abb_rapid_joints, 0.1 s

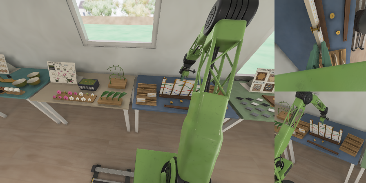R joints 12 40 98 -1 41 -102, 861 -178 983, 0 -1 -100, -100 0 0, 10. Torso joints 663. Base. Camera 22 204 1588, 71 8 -70, 11 -99 0
MoveAbsJ [12.3,40.3,98.4,-1.0,41.3,-101.5], vmax, fine, tool0;
g_MoveTo 9.6;
Set_torso [662.7];
Set_base [0.0,0.0,0.0];

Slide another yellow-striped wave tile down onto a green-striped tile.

MoveAbsJ [12.3,40.6,98.5,-1.0,40.9,-101.6], vmax, fine, tool0;
g_MoveTo 27.8;
Set_base [0.0,-0.1,0.0];
